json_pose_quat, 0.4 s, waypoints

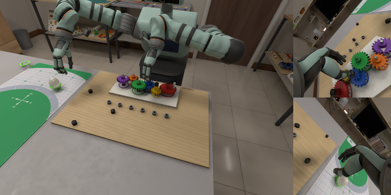R 634 -315 125, 0 0 -100, 100 -1 0, 28, tips 13 19 105, 20 60 105, 5 60 105. L 543 11 106, 0 -1 -100, -100 0 0, 28, tips 12 -19 105, 20 -60 106, 5 -60 106. Base. Camera 1075 151 482, -71 -19 -67, -29 96 3
{"right": {"position": [0.634, -0.315, 0.125], "rotation": [0.001, -0.709, -0.705, -0.001], "gripper": 0.028, "thumb": [0.013, 0.019, 0.105], "index": [0.020, 0.060, 0.105], "middle": [0.005, 0.060, 0.105]}, "left": {"position": [0.543, 0.011, 0.106], "rotation": [0.003, 0.707, -0.707, 0.001], "gripper": 0.028, "thumb": [0.012, -0.019, 0.105], "index": [0.020, -0.060, 0.106], "middle": [0.005, -0.060, 0.106]}, "base": [0.000, 0.000, 0.000]}

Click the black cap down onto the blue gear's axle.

{"right": {"rotation": [-0.003, -0.708, -0.707, 0.000], "gripper": 0.029}, "left": {"position": [0.548, 0.011, 0.099], "rotation": [0.002, 0.709, -0.705, 0.001], "middle": [0.005, -0.060, 0.105]}, "base": [-0.001, 0.000, 0.000]}
